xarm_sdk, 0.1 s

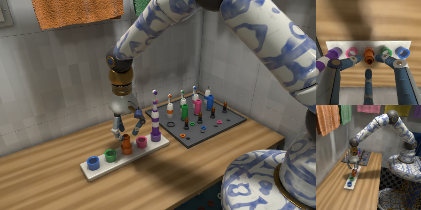R 536 212 102, 1 1 -100, 50 87 1, 39, tips 0 -27 146, 24 14 146, -23 14 146. Base. Camera -53 477 567, 72 -48 -50, -56 -83 -2
arm.set_servo_cartesian([536.2, 212.1, 101.7, 179.2, 0.0, 150.2])
arm.set_gripper_position(232)
arm.move_thumb(0.0, -27.3, 146.2)
arm.move_index(23.8, 14.0, 146.4)
arm.move_middle(-23.4, 14.0, 146.0)
base.move(0.0, 0.0, 0.0)

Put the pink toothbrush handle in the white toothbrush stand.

arm.set_servo_cartesian([541.3, 212.2, 145.8, 179.2, -0.1, 150.2])
arm.set_gripper_position(236)
arm.move_thumb(0.0, -27.4, 146.2)
arm.move_index(24.2, 14.2, 146.4)
arm.move_middle(-23.7, 14.3, 146.0)
base.move(-0.1, 0.0, 0.0)
